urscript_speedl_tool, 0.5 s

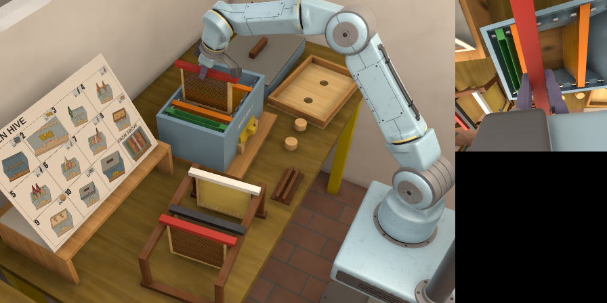R -67 849 1129, -28 95 13, 42 0 91, 19. Camera 1125, 0 72 70, 100 0 0

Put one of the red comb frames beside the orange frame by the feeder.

speedl(in_tool([-0.049, 0.001, 0.149, 0.00, 0.00, 0.00]), a=5)
rq_move(206)
